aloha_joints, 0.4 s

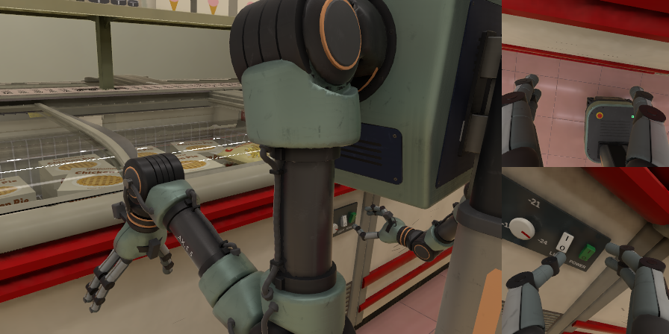R joints -19 33 48 23 52 75, 379 -585 600, 98 -19 -6, -13 -82 55, 56, tips 0 -37 145, 12 36 146, -12 37 146. L joints -14 2 132 1 -98 91, 397 240 715, 34 0 -94, 0 -100 0, 126, tips 0 75 145, 12 -74 147, -12 -74 147. Torso joints 583. Camera -175 551 1131, 66 -70 -29, -72 -70 4
[-0.236, 0.026, 2.295, 0.024, -1.709, 1.590, 1.00, 0.000, 0.075, 0.145, 0.012, -0.074, 0.147, -0.012, -0.074, 0.147, -0.331, 0.576, 0.835, 0.403, 0.902, 1.316, 0.45, 0.000, -0.037, 0.145, 0.012, 0.036, 0.146, -0.012, 0.037, 0.146, 0.583]

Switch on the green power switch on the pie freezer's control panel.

[-0.236, 0.026, 2.295, 0.024, -1.709, 1.590, 1.00, 0.000, 0.075, 0.145, 0.012, -0.074, 0.147, -0.012, -0.074, 0.147, -0.284, 0.642, 0.773, 0.426, 0.846, 1.432, 0.45, 0.000, -0.038, 0.145, 0.012, 0.037, 0.147, -0.012, 0.036, 0.147, 0.583]
